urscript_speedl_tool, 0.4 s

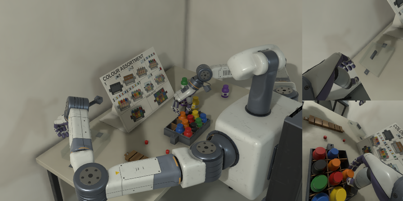R 133 976 1380, 0 100 -2, -98 -1 -22, 27, tips 15 24 125, 24 65 126, 6 66 125, -10 43 56, -22 42 51. L -327 861 1070, 0 100 0, 68 0 -73, 30, tips 15 -24 124, 21 -69 126, 4 -69 125, -12 -70 122, -28 -72 109. Base. Camera 1833, -1 55 84, 100 2 0

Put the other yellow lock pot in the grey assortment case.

speedl(in_tool([-0.075, -0.072, -0.071, 0.00, 0.00, 0.00]), a=5) # right
rq_move(142) # right
set_thumb([0.000, -0.008, 0.000]) # right
set_index([0.000, 0.023, -0.001]) # right
set_middle([0.000, 0.020, 0.000]) # right
set_ring([0.001, -0.005, 0.020]) # right
set_little([0.000, -0.004, 0.014]) # right
speedl(in_tool([0.000, 0.000, 0.000, 0.00, 0.00, 0.00]), a=5) # left
rq_move(174) # left
set_thumb([0.000, 0.000, 0.000]) # left
set_index([0.000, 0.000, 0.000]) # left
set_middle([0.000, 0.000, 0.000]) # left
set_ring([0.000, 0.000, 0.000]) # left
set_little([0.000, 0.000, 0.000]) # left
set_base([0.000, 0.000, 0.000])
